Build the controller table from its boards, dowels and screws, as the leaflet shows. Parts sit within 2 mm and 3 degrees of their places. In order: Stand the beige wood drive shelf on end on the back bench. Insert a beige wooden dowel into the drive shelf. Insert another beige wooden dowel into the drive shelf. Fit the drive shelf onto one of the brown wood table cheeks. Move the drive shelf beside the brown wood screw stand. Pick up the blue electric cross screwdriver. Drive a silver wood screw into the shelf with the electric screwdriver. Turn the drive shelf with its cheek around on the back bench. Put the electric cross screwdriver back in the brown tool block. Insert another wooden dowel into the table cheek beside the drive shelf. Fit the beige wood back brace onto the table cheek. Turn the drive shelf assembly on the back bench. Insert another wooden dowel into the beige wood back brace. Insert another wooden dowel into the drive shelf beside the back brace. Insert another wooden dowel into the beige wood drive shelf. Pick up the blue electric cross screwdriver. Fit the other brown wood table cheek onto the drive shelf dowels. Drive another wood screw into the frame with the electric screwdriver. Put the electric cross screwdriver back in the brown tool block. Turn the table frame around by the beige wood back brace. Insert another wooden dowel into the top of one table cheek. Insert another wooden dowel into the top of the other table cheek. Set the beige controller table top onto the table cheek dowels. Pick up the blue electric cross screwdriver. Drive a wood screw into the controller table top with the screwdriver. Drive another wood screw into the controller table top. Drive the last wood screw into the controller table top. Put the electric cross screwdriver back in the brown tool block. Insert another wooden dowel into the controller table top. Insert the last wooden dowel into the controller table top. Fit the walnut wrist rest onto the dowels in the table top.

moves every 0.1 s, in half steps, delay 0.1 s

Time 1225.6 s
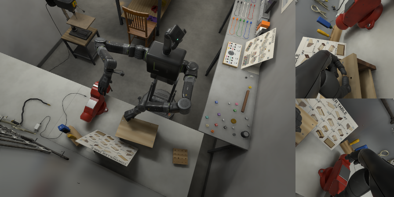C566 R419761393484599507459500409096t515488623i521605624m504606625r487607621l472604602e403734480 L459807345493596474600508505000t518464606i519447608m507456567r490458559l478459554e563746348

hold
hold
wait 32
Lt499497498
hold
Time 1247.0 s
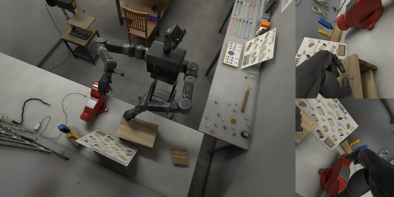C566 R419761393484599507459500409096t515488623i521605624m504606625r487607621l472604602e403734480 L460805345492596474599510505004t517467606i518439608m506457574r490460566l479461559e564745348

L536452468503486494500
L557466446503482494500
L570486431503482497500e555486492
L580500424501484499500e565496490
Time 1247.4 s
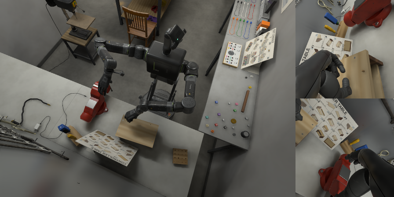C566 R419761394484599507459500409096t515488623i521605624m504606625r487607621l472604602e403734480 L466796339497597474599507513005t517468606i518439608m506457574r490460566l479461559e570739347

L581508426501488499500e565500493
L581510426500488497500e561508495
L580514427500488497500e558512497
L580514427501488499500e561512500
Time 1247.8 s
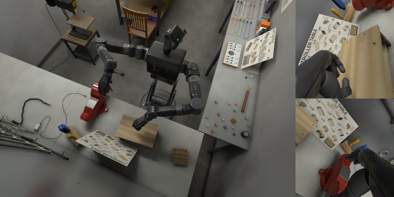C566 R420761393484599507459500409096t515488623i521605624m504606625r487607621l472604602e403735480 L483797323500597475597506524005t517468606i518439608m506457574r490460566l479461559e584740346

L580518427500488500500e554510501
L581520426499488499500
L580520427499488499500
L581522429500488500500
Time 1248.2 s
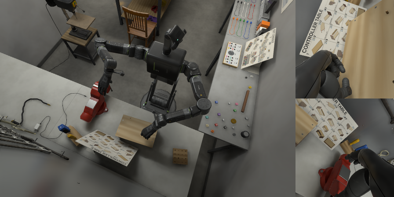C566 R419761393484599507459500409096t515488623i521605624m504606625r487607621l472604602e403735481 L499801307503597475595505532005t517468606i518439608m506457574r490460566l479461559e596742346

L581520429500488500500
L580522430500488500500e537516507
L580524430497488500500e531512506
L581528431497488500500e528518506
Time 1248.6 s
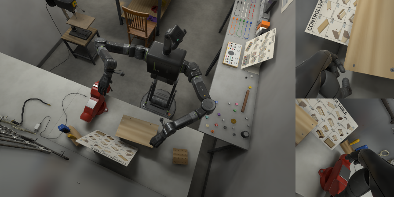C566 R420761393484599507459500409096t515488623i521605624m504606625r487607621l472604602e403735481 L516806292506597476592505540005t517468606i518439608m506457574r490460566l479461559e604746347

L580528433497488500500e521518505
L578532431499486501500
L577534433499486501500
L578542434499484501500
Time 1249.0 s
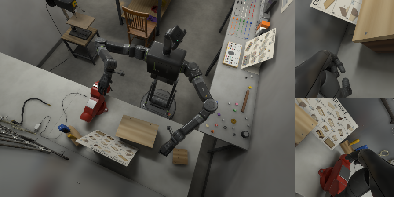C566 R420761393484599507459500409096t515488623i521605624m504606625r487607621l472604602e403735480 L533813277508597475587505548005t517468606i518439608m506457574r490460566l479461559e609750348

L575544437496482501500
L565550447496482501500
L555554453496482501500
L538544467497486503500
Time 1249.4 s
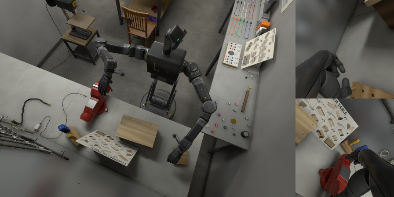C566 R420761393484599507459500409096t515488623i521605624m504606625r487607621l472604602e403735481 L548823264510596475581507558005t517468606i518439608m506457574r490460566l479461559e609757349

L525532479497490503500
L512516492497494500500
hold
hold
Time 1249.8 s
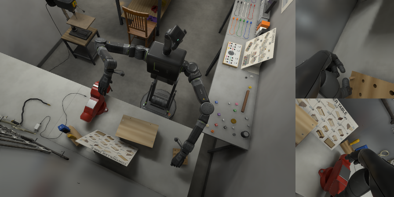C566 R420761393484599507459500409096t515488623i521605624m504606625r487607621l472604602e403735481 L554830259510596475576509564005t517468606i518439608m506457574r490460566l479461559e607762349

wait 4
L500498503
hold
hold
hold
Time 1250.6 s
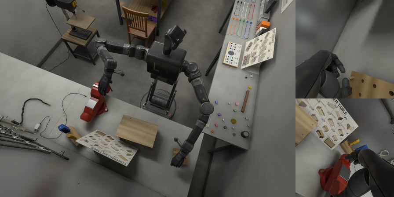C566 R420761393484599507459500409096t515488623i521605624m504606625r487607621l472604602e403735481 L554830259511596474576509565005t517468606i518439608m506457574r490460566l479461559e607762349

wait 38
L501498501501500501500
L501500501507500507500
L503502500515500513500
L501502499521500519500
L501504499525500520500
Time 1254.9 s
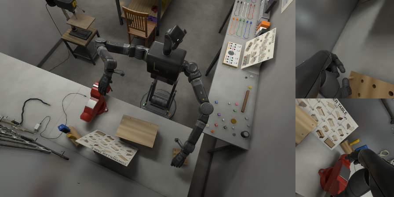C566 R420761393484599507459500409096t515488623i521605624m504606625r487607621l472604602e403735481 L554831259506598480575509565005t517468606i518439608m506457574r490460566l479461559e606764349

L503506497525500520500
L501506499523500522500
L501504501518500516500
L500502506511500509500
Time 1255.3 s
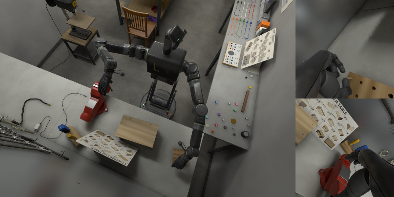C566 R420761393484598507459500409096t515488623i521605624m504606625r487607621l472604602e403735481 L554833259491600497574509567005t517468606i518439608m506457574r490460566l479461559e594769348

hold
hold
hold
hold
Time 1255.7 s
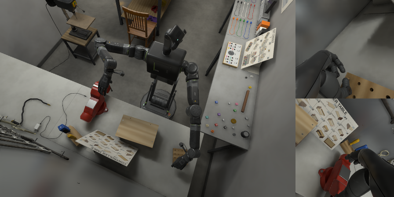C566 R419761393484599507459500409096t515488623i521605624m504606625r487607621l472604602e403735481 L553833260487599502574509567005t517468606i518439608m506457574r490460566l479461559e585769347

hold
hold
hold
hold
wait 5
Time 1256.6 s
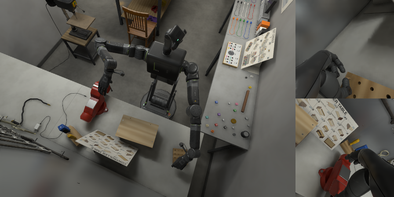C566 R420761393484599507459500409096t515488623i521605624m504606625r487607621l472604602e403735481 L553833260487599502574508567005t517468606i518439608m506457574r490460566l479461559e585769347

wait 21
L501496504 B501501500
L500496511 B503503500
L500498517 B506504500
L501500521 B508505500
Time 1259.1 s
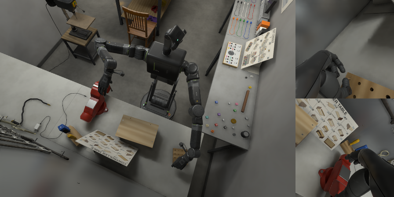C566 R420761393485599507459500409096t515488623i521605624m504606625r487607621l472604602e403735480 L553833260487599502574508567005t517468606i518439608m506457574r490460566l479461559e590770347

L497500523 B510507500
L496500528e555490509 B511508500
L496498531 B512508500
L496498531 B512508500
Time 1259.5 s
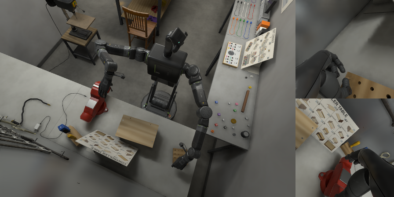C566 R421761387484599507459500409096t515488623i521605624m504606625r487607621l472604602e404735475 L553833260487599502574508567005t517468606i518439608m506457574r490460566l479461559e604769344

L495496530 B512508500
L496496528 B511507500
L498496527 B509506500
L497496523 B508505500
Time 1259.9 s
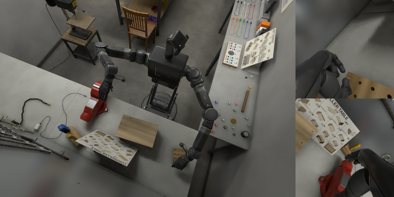C566 R422761381484598507459500409096t515488623i521605624m504606625r487607621l472604602e405735469 L554833259487599502574508567005t517468606i518439608m506457574r490460566l479461559e613767339

L498496518 B506504500
L498498510 B503503500
L500498506
hold
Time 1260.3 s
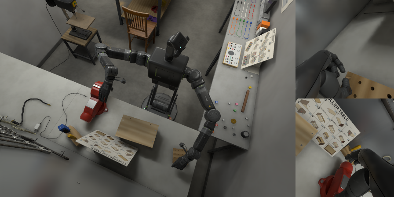C566 R423761378484599507459500409096t515488623i521605624m504606625r487607621l472604602e406735466 L554833259487599502574508567005t517468606i518439608m506457574r490460566l479461559e617766337

hold
hold
hold
hold
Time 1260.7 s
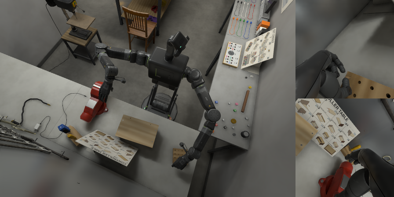C566 R423761379484599507459500409096t515488623i521605624m504606625r487607621l472604602e406735466 L554833260487599502574508567005t517468606i518439608m506457574r490460566l479461559e617766337

hold
hold
hold
hold
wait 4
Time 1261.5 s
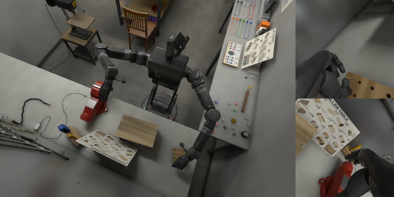C566 R423761379484599507459500409096t515488623i521605624m504606625r487607621l472604602e406735466 L554833260487599502574508567005t517468606i518439608m506457574r490460566l479461559e617766337

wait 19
L500502500506500506500
L500508500512500510500
L500514500512500510500
L501514499510500507500
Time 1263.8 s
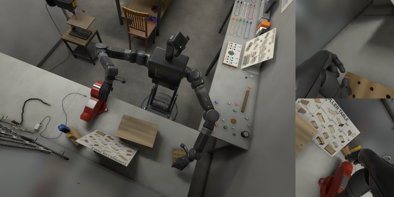C566 R423761379484599507459500409096t515488623i521605624m504606625r487607621l472604602e406735466 L553834260483598507573508568005t517468606i518439608m506457574r490460566l479461559e616768337

L500514500
L501512501
hold
hold
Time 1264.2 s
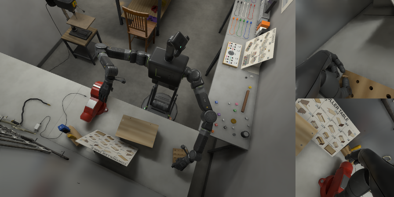C566 R423761379484599507459500409096t515488623i521605624m504606625r487607621l472604602e406735466 L553837259480597510573508568005t517468606i518439608m506457574r490460566l479461559e612771337

hold
hold
Lt500500501
hold
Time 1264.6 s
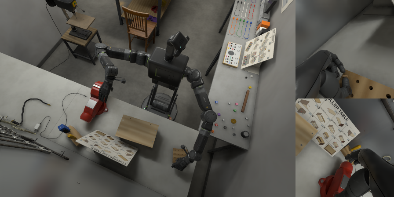C566 R423761379484599507459500409096t515488623i521605624m504606625r487607621l472604602e406735466 L553837259480598510573507568005t517468606i518439608m506457574r490460566l479461559e612771337

hold
hold
hold
hold
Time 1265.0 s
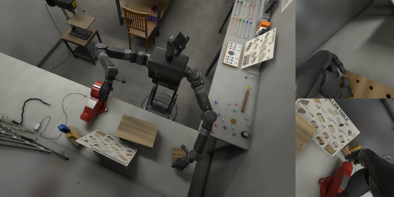C566 R423761379484599507459500409096t515488623i521605624m504606625r487607621l472604602e406735466 L553837259480598510573507568005t518467606i518439608m506457574r490460566l479461559e612771337

hold
hold
Lt500501501
hold
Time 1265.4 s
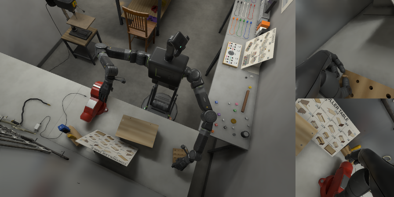C566 R423761379484599507459500409096t515488623i521605624m504606625r487607621l472604602e406735466 L553837259480598510573507568005t518467606i518439608m506457574r490460566l479461559e612771337

hold
hold
hold
hold
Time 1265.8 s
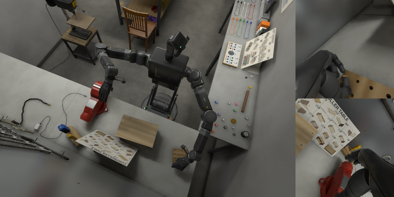C566 R423761379484599507459500409096t515488623i521605624m504606625r487607621l472604602e406735466 L553837259480598510573507568005t518467606i518439608m506457574r490460566l479461559e612771337

hold
hold
hold
hold
